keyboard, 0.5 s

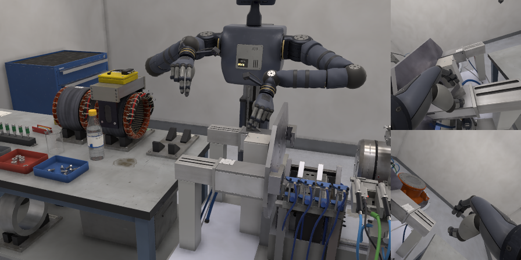R -32 316 1206, -6 89 -45, -12 -45 -88, 33, tips 15 23 124, 24 70 126, 6 71 126, -10 41 66, -21 39 59. L 216 485 1330, -36 92 -16, 9 20 97, 40, tips 15 -20 124, 23 -74 125, 6 -74 125, -10 -40 66, -21 -39 60. Camera 668, 0 36 93, 100 0 0

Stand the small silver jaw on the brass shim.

L> x14 thumb 0 -7 0 index 0 8 0 middle 0 8 0
